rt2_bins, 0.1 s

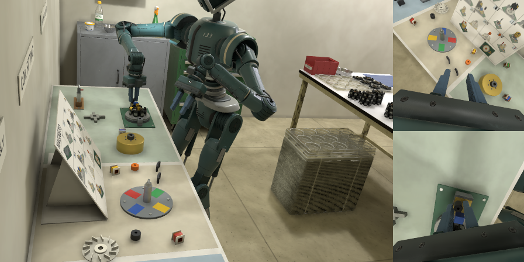R 357 -155 915, 0 0 -100, -100 -9 0, 22. L 480 370 1093, 61 15 -78, 24 -97 1, 36. Base. Camera 1313 1437 1649, -60 -68 -42, -78 61 14

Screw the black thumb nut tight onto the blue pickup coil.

0 128 128 128 128 128 128 182 128 128 128 128 128 128 171 128 128 128
